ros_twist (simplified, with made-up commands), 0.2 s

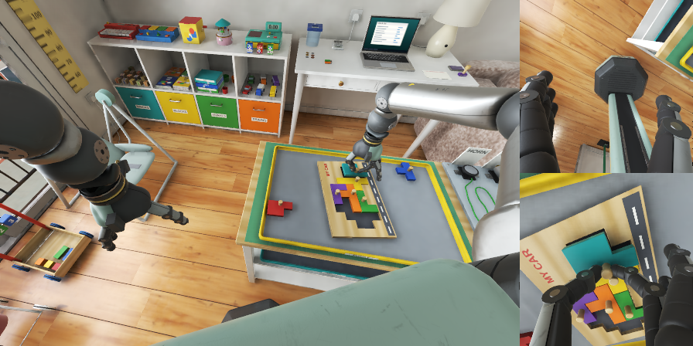R 531 -514 61, -2 -4 -100, -54 -84 4, 7, tips 0 -13 144, 23 78 145, 0 12 146, -23 79 145. L 373 173 256, 0 0 -100, 0 -100 0, 126, tips 0 76 145, 23 -74 147, 0 -74 147, -23 -74 147. Base. Camera 128 -20 695, 60 -15 -79, -25 -97 0

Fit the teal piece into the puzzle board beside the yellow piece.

right_twist: {linear: {x: 0.000, y: -0.001, z: -0.003}, angular: {x: 0.00, y: -0.02, z: 0.02}}
right_gripper: {position: 0.000}
right_thumb: {thumb_x: 0.000, thumb_y: 0.000, thumb_z: 0.000}
right_index: {index_x: 0.000, index_y: 0.000, index_z: 0.000}
right_middle: {middle_x: 0.000, middle_y: 0.000, middle_z: 0.000}
right_ring: {ring_x: 0.000, ring_y: 0.000, ring_z: 0.000}
left_twist: {linear: {x: 0.000, y: 0.000, z: 0.000}, angular: {x: 0.00, y: 0.00, z: 0.00}}
left_gripper: {position: 0.126}
left_thumb: {thumb_x: 0.000, thumb_y: 0.000, thumb_z: 0.000}
left_index: {index_x: 0.000, index_y: 0.000, index_z: 0.000}
left_middle: {middle_x: 0.000, middle_y: 0.000, middle_z: 0.000}
left_ring: {ring_x: 0.000, ring_y: 0.000, ring_z: 0.000}
cmd_vel: {linear: {x: 0.000, y: 0.000}, angular: {z: 0.00}}
